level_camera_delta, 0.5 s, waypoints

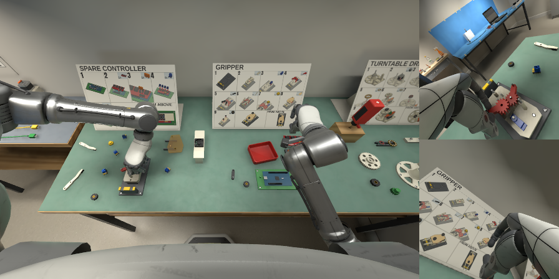R 306 488 423, 9 87 49, 15 -50 85, 7, tips 17 34 122, 18 68 124, 7 47 80, -11 43 71. L -270 623 297, -2 100 -3, 37 3 93, 1, tips 18 -38 122, 19 -62 123, 7 -48 69, -11 -45 61. Base. Head 0 55. Camera 1531, 0 82 57, 100 0 0

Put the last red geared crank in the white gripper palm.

R500500500500500500499t501501500i500500500m500500499r500500500 L501502499498498497499t500496499i501504498m500500500r500499500 B500500500 E501500
